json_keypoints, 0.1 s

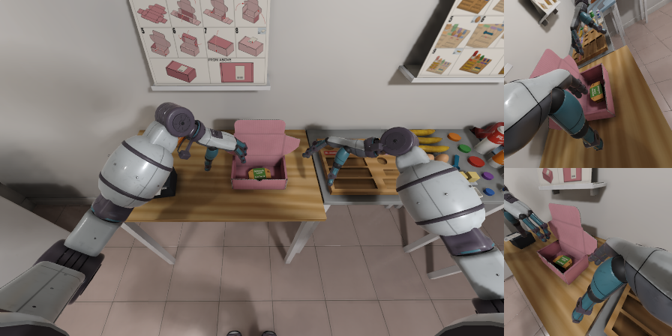R 596 -242 134, -24 52 -82, 91 42 0, 119, tips 21 -14 151, 30 127 154, 6 129 155. L 609 98 142, 6 2 -100, -33 94 0, 113, tips 21 8 153, 30 -125 155, 6 -125 155. Base. Head 0 52. Camera 133 0 718, 62 0 -79, 0 -100 0
{"right": {"points": [624.0, -304.9, 232.5, 532.4, -271.0, 134.1, 658.7, -213.0, 134.7], "thumb": [21.1, -14.1, 151.4], "index": [30.0, 127.4, 154.3], "middle": [5.8, 129.5, 154.9]}, "left": {"points": [600.9, 95.3, 261.9, 586.7, 160.8, 142.2, 630.6, 35.5, 142.1], "thumb": [21.3, 8.4, 153.2], "index": [29.7, -125.0, 154.6], "middle": [6.2, -124.7, 154.6]}, "base": [0.0, 0.0, 0.000], "head": [0.000, 0.907]}

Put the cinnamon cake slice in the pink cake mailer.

{"right": {"points": [624.2, -304.9, 233.0, 532.6, -271.1, 134.6, 658.9, -213.0, 135.1], "thumb": [21.3, -13.5, 151.9], "index": [30.0, 129.6, 154.1], "middle": [5.9, 129.7, 154.9]}, "left": {"points": [592.5, 147.7, 261.8, 571.4, 213.0, 143.1, 630.1, 94.2, 141.3], "thumb": [21.4, 7.8, 153.3], "index": [29.5, -124.0, 154.6], "middle": [6.2, -124.8, 154.6]}, "base": [0.0, -0.1, 0.000], "head": [-0.002, 0.908]}
